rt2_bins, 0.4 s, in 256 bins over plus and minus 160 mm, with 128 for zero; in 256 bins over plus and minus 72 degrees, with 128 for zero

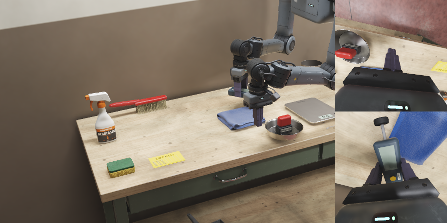R 335 -74 96, 0 0 -100, 72 69 0, 52. L 396 284 123, 0 1 -100, 99 17 0, 0. Camera 920 1591 843, -13 -90 -42, -98 18 -8

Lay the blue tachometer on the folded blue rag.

0 157 190 124 127 128 142 131 128 128 128 128 128 128 255
